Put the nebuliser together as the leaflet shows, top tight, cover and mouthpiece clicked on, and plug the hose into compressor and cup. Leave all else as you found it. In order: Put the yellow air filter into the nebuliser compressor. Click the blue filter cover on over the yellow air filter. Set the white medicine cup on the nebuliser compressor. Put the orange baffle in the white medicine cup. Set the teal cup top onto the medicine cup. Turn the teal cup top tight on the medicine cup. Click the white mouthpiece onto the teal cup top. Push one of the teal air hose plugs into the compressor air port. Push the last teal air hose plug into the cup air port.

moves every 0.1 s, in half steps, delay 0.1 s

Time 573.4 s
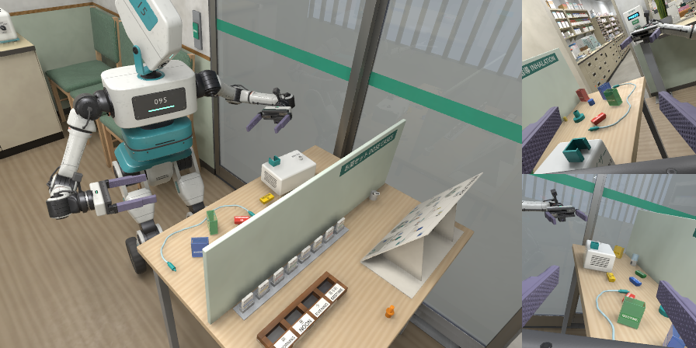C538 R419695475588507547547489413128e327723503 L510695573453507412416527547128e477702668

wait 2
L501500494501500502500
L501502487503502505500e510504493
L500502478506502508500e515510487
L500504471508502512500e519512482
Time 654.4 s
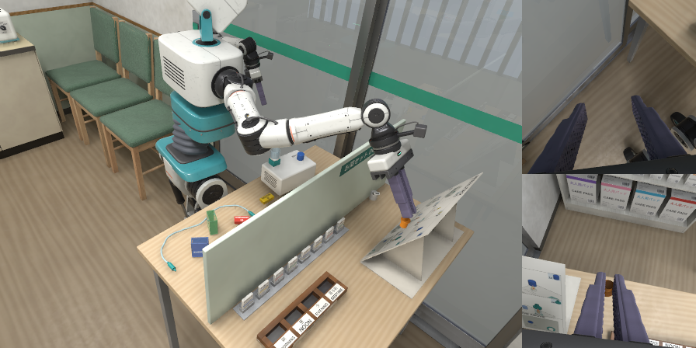C538 R600651407543582462433500426010e503624448 L513692634530595504513500401059e450645690

B498500483
B497500473
R496500497 L500500498 B496500463
B495500454
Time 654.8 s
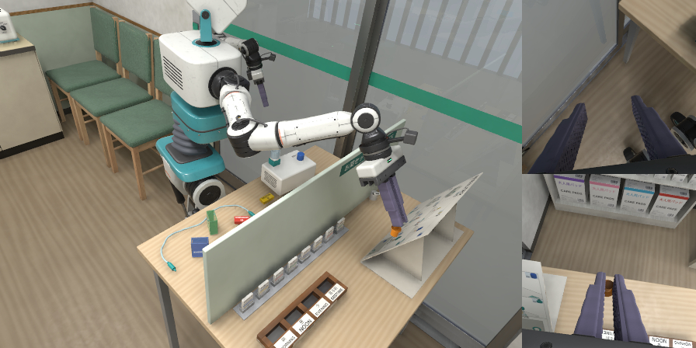C538 R589651397540582459428500430010e497624445 L516692629530595502507500400059e455645689

B494500446
R498500498 B494501439
B493501433
L500500500 B492500428
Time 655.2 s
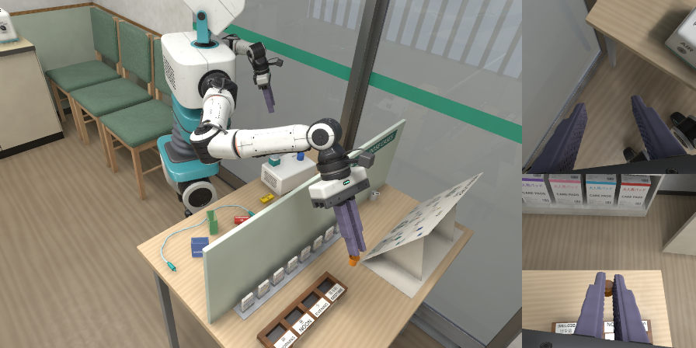C538 R556651373533582453418500443010e475624436 L524692613530595497489500401059e473645684

R498500500 B492500424
R498502498500502500500 B492501422
L500500500 B491501420
B491501420
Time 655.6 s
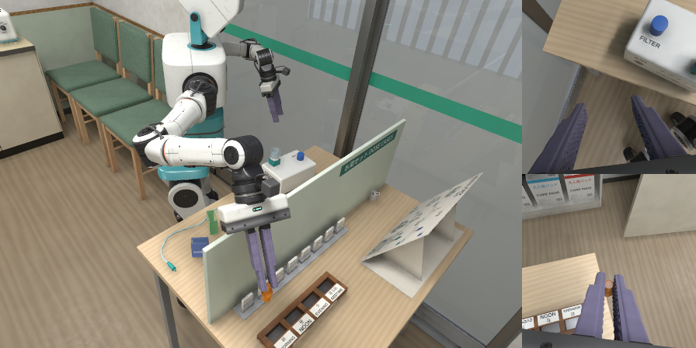C538 R505651350521582447406500465010e441624431 L530692591528595490467500406059e496645672

B492500422
B492500425
B492501428
B493501433
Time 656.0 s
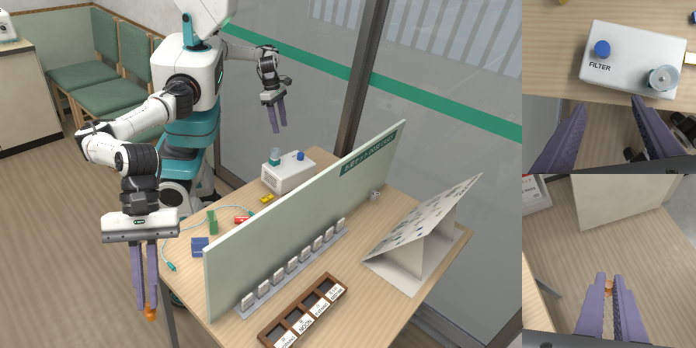C538 R449651339507582443401500488010e406624433 L530692568525595484446500416059e516645655

B494500440
R503500501 B494500448
R504500499 B495500456
B496500464
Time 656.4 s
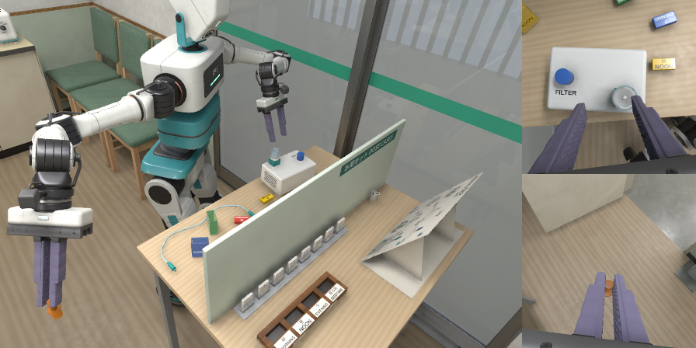C538 R407651340497582443400500505010e380624440 L527692552522595480432500427059e529645638

R503498500 L501500502 B497500473
B499500484
R504500499 L501500501 B500500494
L501500501
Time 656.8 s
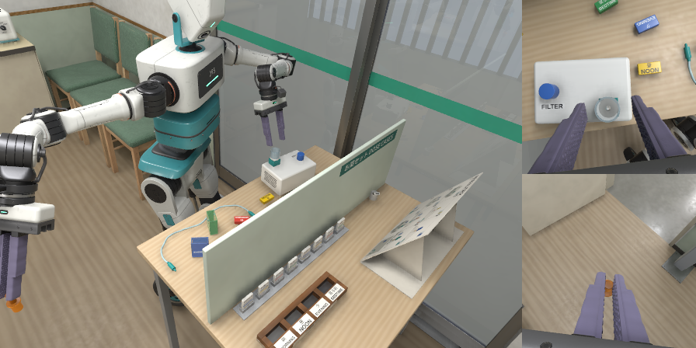C538 R391651343493582443401501512010e368623445 L525691545521595478427500432059e534645629

hold
hold
hold
hold
R514504515500496500500 L509498519500494500500
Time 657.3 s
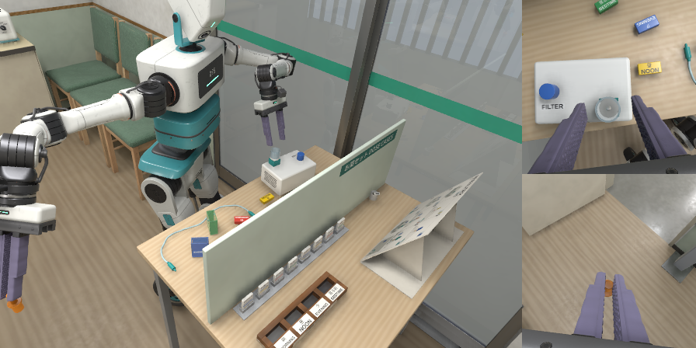C538 R392651342493582443401500512010e369623445 L525691545521595478427500432059e534645630

R531506531500490500500 L518496540500486500500
R552508550500482500500 L528494563500478500500
R567512566500478500500 L538492582500472500500
R575516575500474500500e472514531 L541490592501468501500
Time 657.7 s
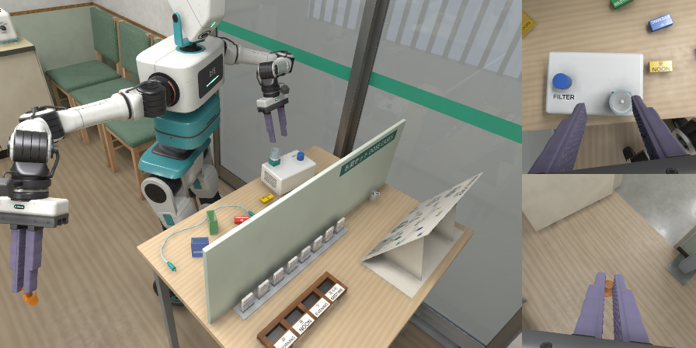C538 R398652349497582442400500505010e365624448 L529691553523595480434500425059e532645637

R579516580501474499500e478516526 L543490597501468501500
R580516578501474499500e484516521 L544490598501468501500e457480589
R580516578501472499500e487512515 L544490598501466501500e453474582
R582516577503472500500e491506511 L543490594501468499500
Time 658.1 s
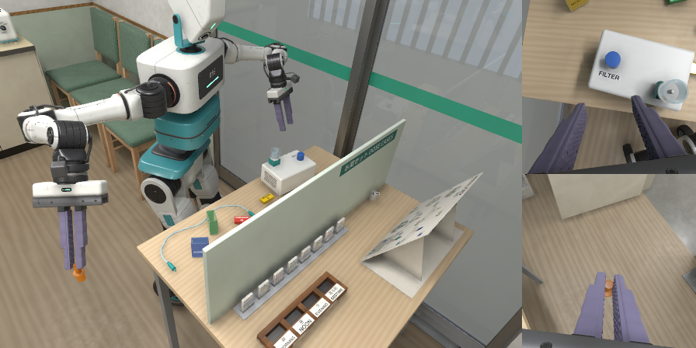C538 R415655365508581442401500486010e360627454 L538689574526596486453499412059e524642657

R585514574503472500500e499508499 L538492585501472499500
R589510567501472499500 L530494565501478501500
R594508563501472499500 L519496545501484501500
R598506556503472500500 L509498522
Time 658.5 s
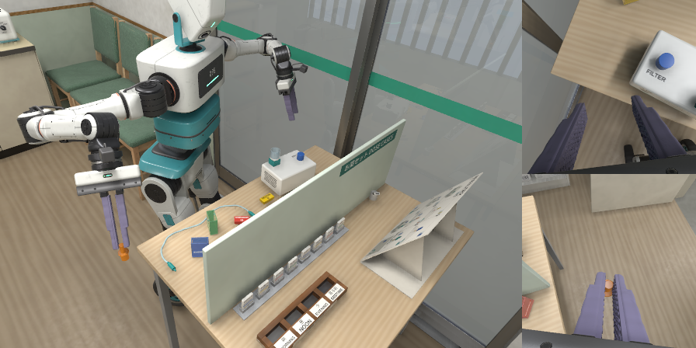C538 R433658382520582446406500466010e359628455 L546687592528596492473499404059e515638670

R603500550501472499500 L503498506501498499500
R604498545501472499500e542502454
R604496545500472500500e549504450
R604496545500472500500
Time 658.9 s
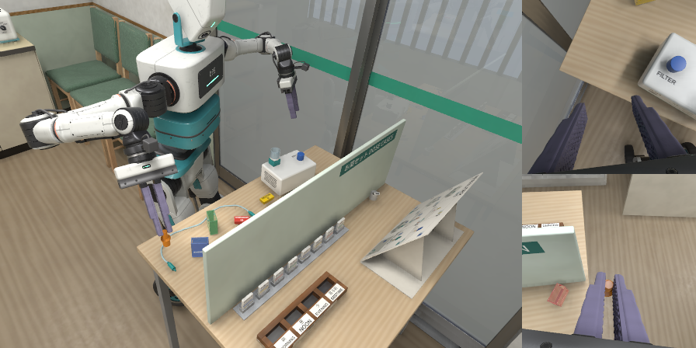C538 R455659393530582452415500447010e366628447 L547686595528596493477500403059e513637672

R603496547500472500500
R598500554501472499500 L500502500
R594502561501474499500
R588504569499478499500
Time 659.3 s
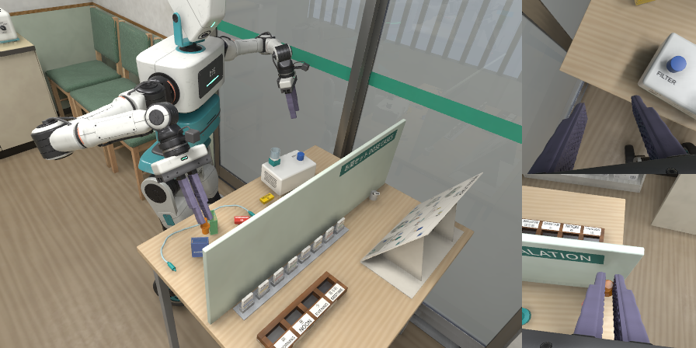C538 R475658402538582458426500432010e379627437 L547686595528596493476500403059e513637672

R579508577499480499500
R572512584500480500500
R567514588501482499500
R564514590501484499500
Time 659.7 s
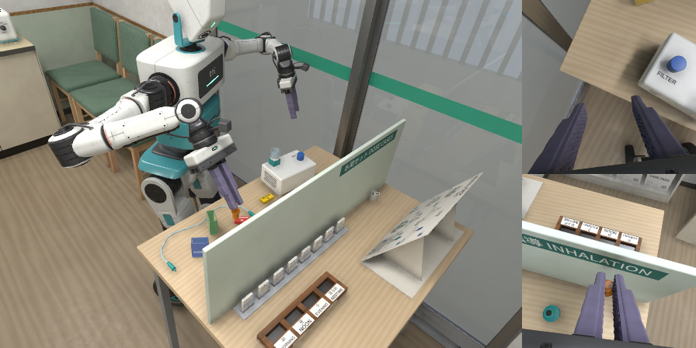C538 R495660421546582466440500420010e393626429 L547686595528596493476500403059e513637672

R561514590500484500500
R561514590500484500500
R561514590501484499500e592500488 Le500502500
R563514592501484499500e594498495
